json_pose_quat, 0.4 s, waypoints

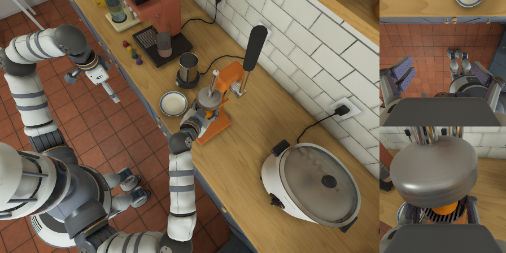R 606 -49 206, 80 36 -49, 34 -93 -12, 65. L 340 220 228, 0 0 -100, 0 -100 0, 120. Camera 366 -233 806, 21 25 -94, 80 -59 3
{"right": {"position": [0.606, -0.049, 0.206], "rotation": [0.139, -0.854, -0.122, -0.487], "gripper": 0.065}, "left": {"position": [0.340, 0.220, 0.228], "rotation": [0.000, 1.000, 0.000, 0.000], "gripper": 0.120}}

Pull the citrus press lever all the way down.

{"right": {"position": [0.601, -0.052, 0.208], "gripper": 0.086}}
